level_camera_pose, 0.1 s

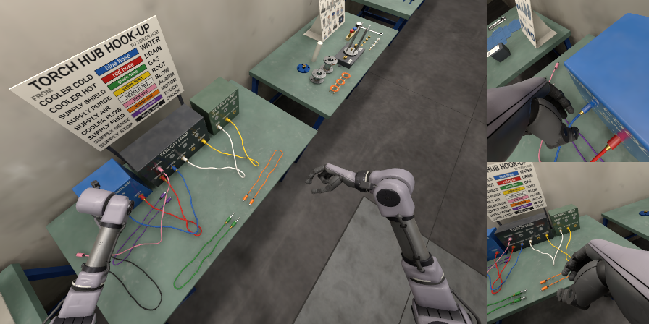R 243 595 198, -64 72 -28, -27 14 95, 23, tips 15 28 124, 22 66 125, 5 66 125, -11 40 66, -27 38 59. L -493 739 133, 15 94 32, 72 -32 61, 24, tips 15 -28 124, 22 -66 126, 5 -66 125, -11 -40 66, -27 -38 59. Base. Head 0 64. Camera 873, 0 90 44, 100 0 0
R561649300436572472473514595023t500500500i500500500m500500500r500500500l500500500 L377685283515594532572468561024t500500500i500500500m500500500r500500500l500500500 B500500500 E500500

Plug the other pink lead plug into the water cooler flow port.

R561649299437572472473514595023t500499500i501500500 L365685274508596525570476567023m500501500
